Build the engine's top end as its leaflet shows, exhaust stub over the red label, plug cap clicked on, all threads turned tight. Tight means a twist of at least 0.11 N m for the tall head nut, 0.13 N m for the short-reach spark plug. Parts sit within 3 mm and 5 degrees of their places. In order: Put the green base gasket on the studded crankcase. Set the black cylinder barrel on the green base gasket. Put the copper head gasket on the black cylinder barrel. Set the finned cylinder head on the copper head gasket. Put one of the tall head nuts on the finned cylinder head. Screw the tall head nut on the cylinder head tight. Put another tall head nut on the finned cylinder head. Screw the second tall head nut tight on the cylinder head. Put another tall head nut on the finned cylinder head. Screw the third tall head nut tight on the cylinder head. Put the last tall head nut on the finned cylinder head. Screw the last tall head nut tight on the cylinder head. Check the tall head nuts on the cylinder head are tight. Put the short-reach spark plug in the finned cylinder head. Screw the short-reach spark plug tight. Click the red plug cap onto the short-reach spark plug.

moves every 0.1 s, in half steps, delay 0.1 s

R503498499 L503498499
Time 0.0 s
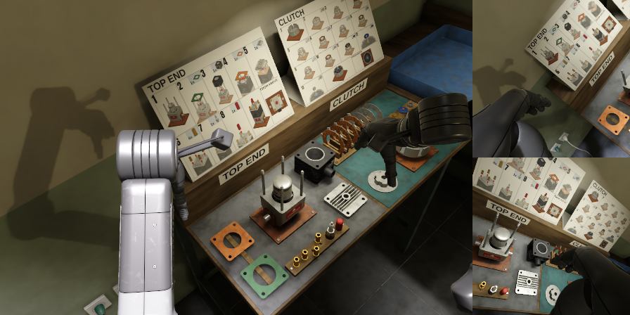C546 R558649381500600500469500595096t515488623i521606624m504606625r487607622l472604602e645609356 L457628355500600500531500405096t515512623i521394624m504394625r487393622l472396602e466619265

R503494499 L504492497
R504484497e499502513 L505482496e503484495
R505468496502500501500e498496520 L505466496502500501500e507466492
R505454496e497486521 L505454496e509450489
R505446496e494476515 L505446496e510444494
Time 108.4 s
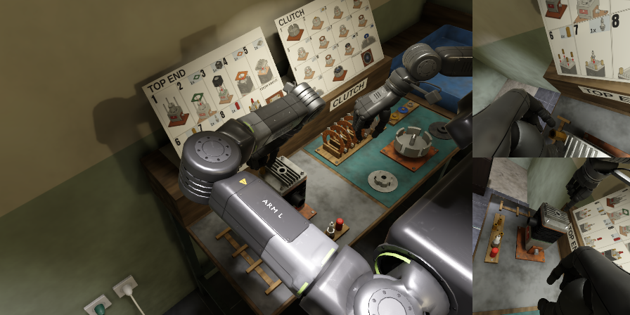C546 R569673428500600500401500484013t516527624i516566626m506544574r490540566l479539559e669629426 L497675410501600500600499508012t516472624i515434625m507456574r490460566l478461559e475609350

L498498496500498500500
hold
hold
hold
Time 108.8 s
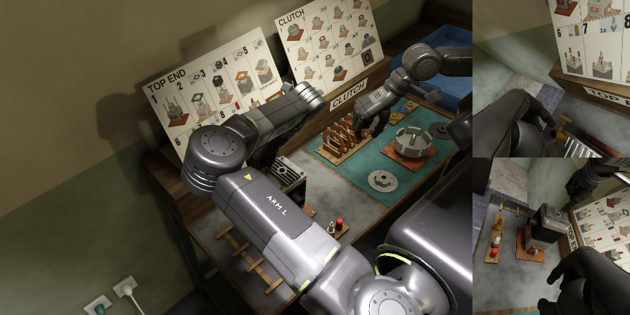C546 R569673428500600500401500484013t516527624i516566626m506544574r490540566l479539559e669629426 L497675409500600500599500513012t516472624i515434625m507456574r490460566l478461559e477608351

hold
hold
L501500496
hold
hold
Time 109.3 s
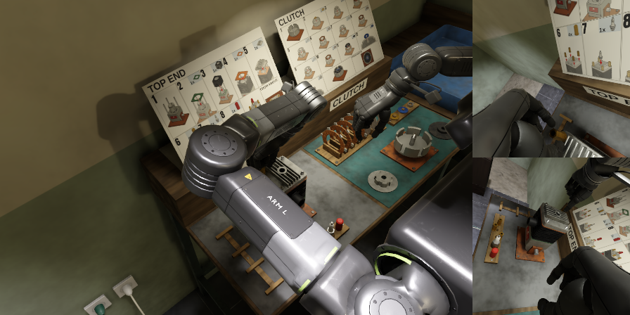C546 R569673428500600500401500484013t516527624i516566626m506544574r490540566l479539559e669629426 L497675409500600500599500512012t516472624i515434625m507456574r490460566l478461559e477608351

hold
L501496498t499497500i500503500
L501496498500502500500t499495500i500505500
L501496498500504500500i500505500
L500498497500506500500t500495500i500506500
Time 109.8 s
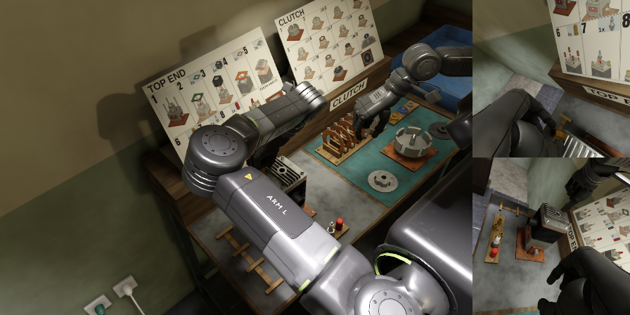C546 R569673428500600500401500484013t516527624i516566626m506544574r490540566l479539559e669629426 L497675409500600500599500512007t515469624i515437626m507456574r490460566l478461559e477608351

L500498497500510500500t500495500i501506500
L500498497500518500500i500501500
L500498497500534500500t500495500i500500499
L500498497500552500500t501493498i502511497m500500499r500500499
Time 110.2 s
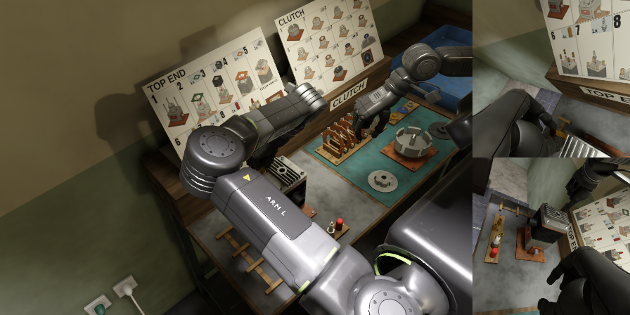C546 R569673428500600500401500484013t516527624i516566626m506544574r490540566l479539559e669629426 L497675410500600500600500503002t515465625i515439626m507456574r490460566l478461559e476607351

L498498496501580498500t502485494i504521493m500500497r500500497l501499498e460484451
L497498498501602498500t502479491i505527489
L500498497501616498500i504525489m500500497r500500497l501499497
L500498497500620500500t503477491m500500497r500500497e438504411
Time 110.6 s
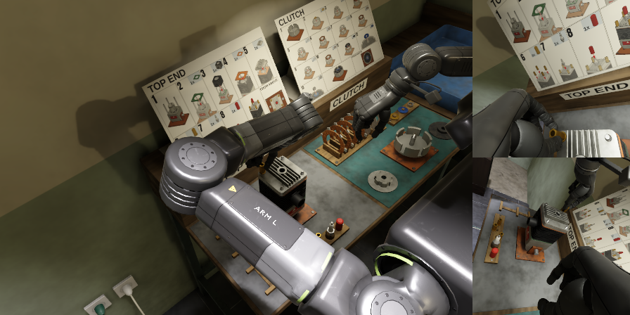C546 R569673428500600500401500484013t516527624i516566626m506544574r490540566l479539559e669629426 L497675410500600500587500452000t515464624i516442626m507456572r490460563l479460557e469605342

L501498496500622500500i504523490m500500497l500500498
L500498497500620500500m500500497r500500497l500500498e451512413
L500498497501608498500e466504430
L500498497501594498500m500500497r500499497l500499498
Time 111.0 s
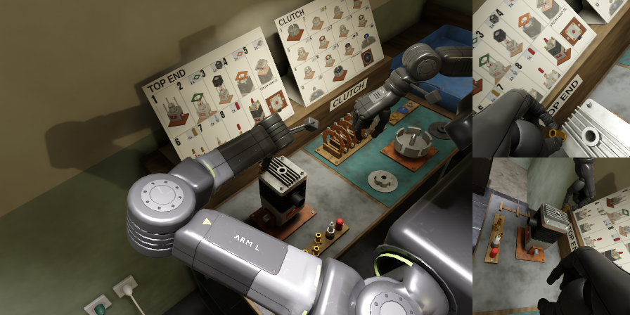C546 R569673428500600500401500484013t516527624i516566626m506544574r490540566l479539559e669629426 L497675409499600499528499404000t515464624i517442626m507456568r490460560l479460554e458607326

L500498497501586498500
L501498498501582498500m500500497r500499498l500499498
L500498500501578498500
L500498500503580500500t505477490m500499498r500499498l500499498e489564501
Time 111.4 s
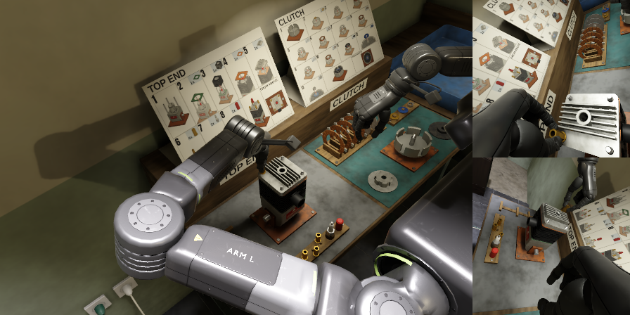C546 R569673428500600500401500484013t516527624i516566626m506544574r490540566l479539559e669629426 L497675409500600499473499404000t514465624i517443626m507456565r490459558l478459552e455609319

L500496500502588501500e492602517
L501498498500596500500e503616532
L500498497500604500500
L501498498500614500500
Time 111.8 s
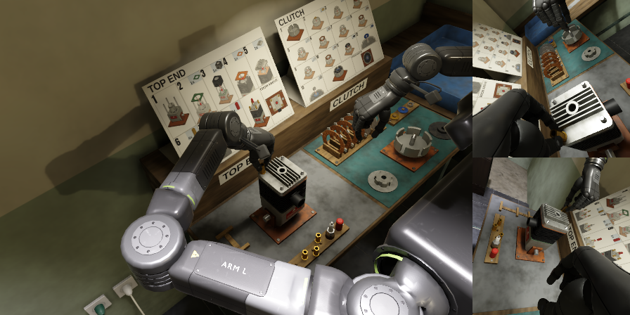C546 R569673428500600500401500484013t516527624i516566626m506544574r490540566l479539559e669628426 L497675410500600500425500433001t516465624i517443626m507455563r490458556l478458551e454625321

L501496498500622500500
L501498498500624500500e561504606
L501498498499622502500
L501498498499624502500e581480601
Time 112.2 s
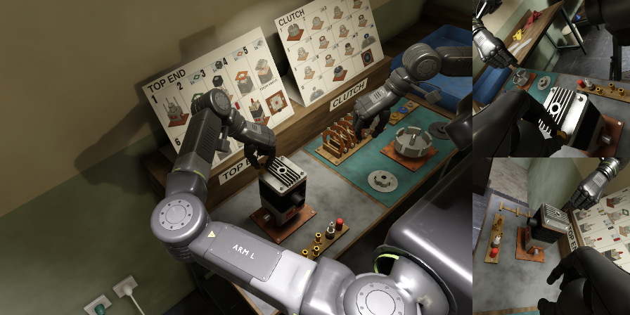C546 R569673428500600500401500484013t516527624i516566626m506544574r490540566l479539559e669629426 L497675410501600501400501504001t517465624i517443626m507455563r490458556l478458551e461632336

L502498497499624502500e584468594
L501498496499624502500e585454582
L500498497500622503500e583438573
L500498497499622504500e581426559
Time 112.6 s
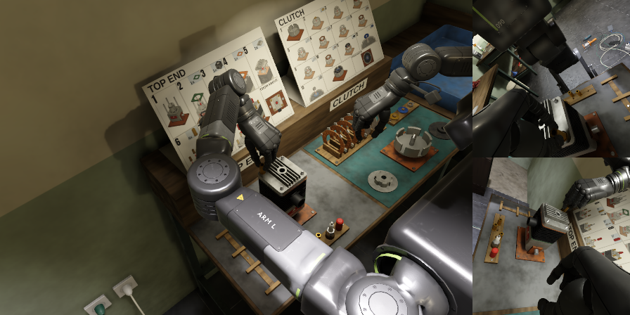C546 R569673428500600500401500484013t516527624i516566626m506544574r490540566l479539559e669629426 L497675410502600501433501574001t518464624i517443626m507455563r490458556l478458551e476627353

L500496497499610504500t500477491m500500499r499499500e566432539
L500496497499590504500
L500498497499558502500e525472510
L500498497499528502500
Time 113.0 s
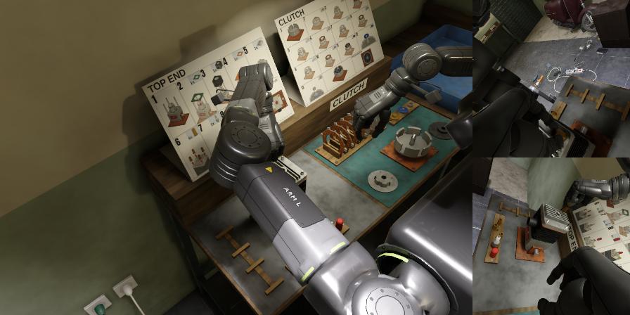C546 R569673428500600500401500484013t516527624i516566626m506544574r490540566l479539559e669628426 L497675409501600500492500600001t517464624i517442626m507455563r490457556l478458551e487615361

hold
L501496498500502503500
hold
Lt501484494i502517493
L501498498500498503500t500495499i500505499
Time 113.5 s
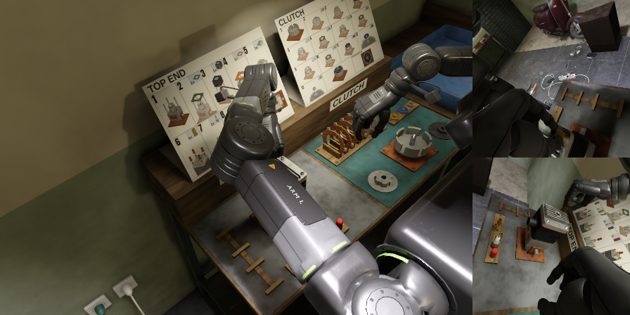C546 R569673428500600500401500484013t516527624i516566626m506544574r490540566l479539559e669629426 L497675409501600500499500600001t517464624i517442626m507455562r490457556l478458551e488613362

L501498498500492503500t500501500i500499500
L500498497500478503500t500502500
L500498497500458503500t500502500i500499500
L498498496502424501500t500503500i500499500
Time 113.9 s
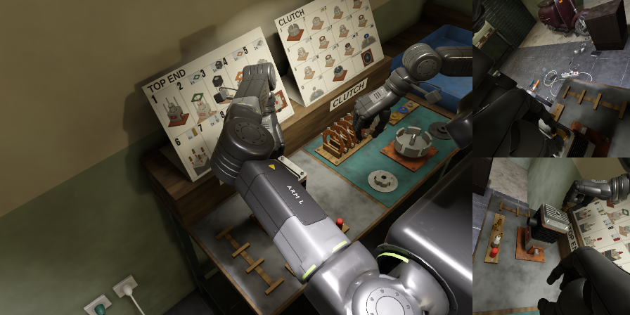C546 R569673428500600500401500484013t516527624i516566626m506544574r490540566l479539559e669629426 L498675410500600500490500599004t517466624i517439626m507455562r490457556l478458551e488614362

L497498498500394500500t499505500i499495499m500501502r500501502l500501501
L497498498500376500500t499504500m500501507r500500504l500502504
L497496498500372500500t499502500i498497499m500502507r500501503l501502506
L498496496500370500500t499501500i499500500m500501507r500502506l500501504
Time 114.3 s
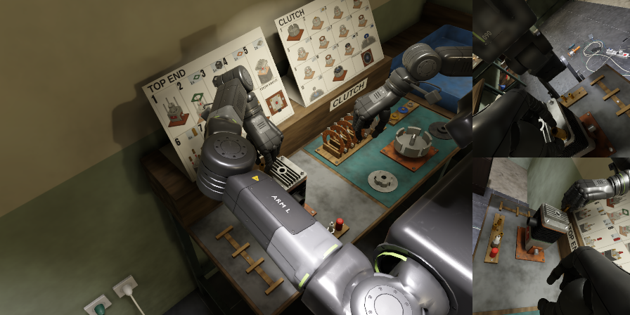C546 R569673428500600500401500484013t516527624i516566626m506544574r490540566l479539559e669629426 L498675410500600500430500571010t516470624i517435626m507456567r490458559l478459553e481618357

L499496494501370498500i499501500m500500505r500501504l500500502e413486404
L501498496501370498500r500499503l500500502
L500496497500372500500t499500500r500500502e436464397
L500496497500372500500m499500501r500500502e452450402
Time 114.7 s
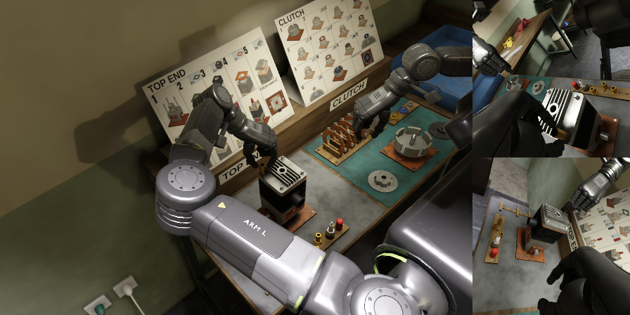C546 R569673428500600500401500484013t516527624i516566626m506544574r490540566l479539559e669629426 L497675410500600500400500495010t516471624i515435626m507457573r490459563l478460557e465616340

L500498497502374501500r500501502l501500501
L501498496503382500500m500500501e498406438
L502498497503394500500
L501496496503414500500l500501501
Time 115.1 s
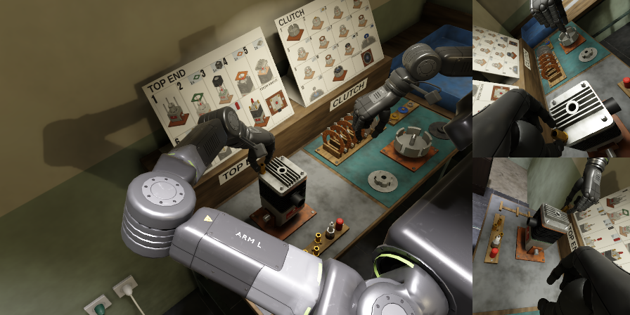C546 R569673428500600500401500484013t516527624i516566626m506544574r490540566l479539559e669629426 L497675410500600499434499425010t515471624i515435626m506457574r490460566l479460558e459604324

L502498497502438501500
L500498497500458500500
L500498497500468500500
L497498498500468500500e561442522
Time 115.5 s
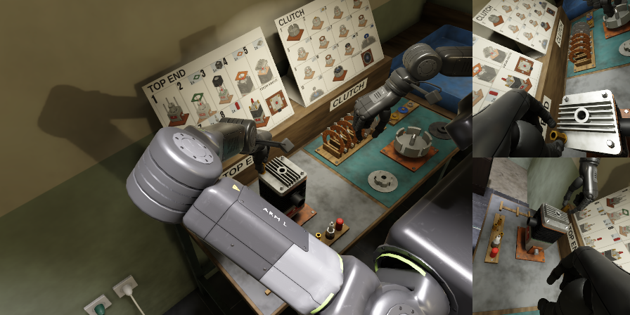C546 R569673428500600500401500484013t516527624i516566626m506544574r490540566l479539559e669629426 L497675410500600500468500405010t515471624i515435626m507457574r490460566l478461559e469585325

L498498496500468500500e549456518
L498498496500470500500e530476511
L501498496500470500500e519484508
L500498497500464500500e511492506
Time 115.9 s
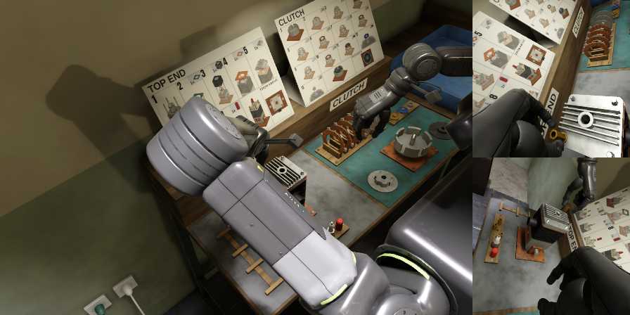C546 R569673428500600500401500484013t516527624i516566626m506544574r490540566l479539559e669629426 L497675410500600500487500401010t515471624i515435626m507457574r490460566l478461559e477576328

L500498497500452500500e487514500
L500498500502438501500e467534500
L498498499503430500500
L498496499503418500500
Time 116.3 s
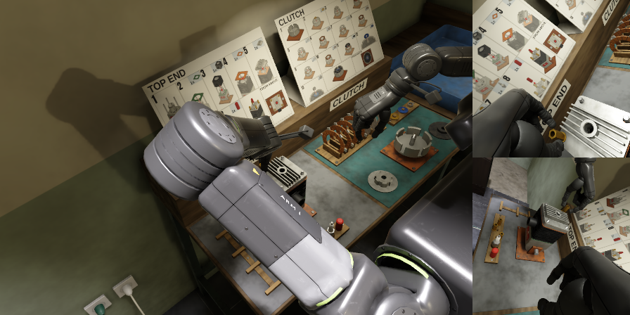C546 R569673428500600500401500484013t516527624i516566626m506544574r490540566l479539559e669629426 L497675410500600499520499402010t515471624i515435626m507457574r490460566l478461559e476578329

L498498499500402500500e525514550
L501498498500386500500e511548564
L501498498500374500500e492588572
L499500494500370500500e505590578
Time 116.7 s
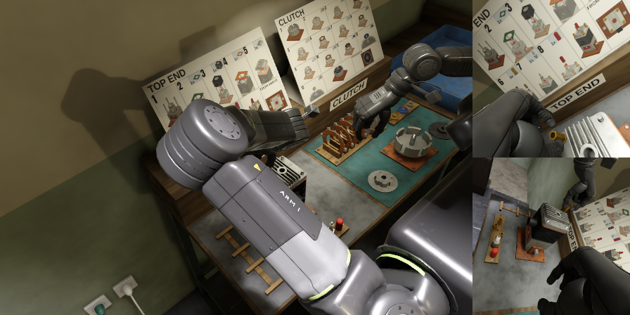C546 R569673428500600500401500484013t516527624i516566626m506544574r490540566l479539559e669629426 L497674410500600500575500434010t515471624i515435626m507457574r490460566l478461559e477583336

L498502493498370499500
L499500494498370499500
L504498495498370499500e563530569
L504498495497390500500
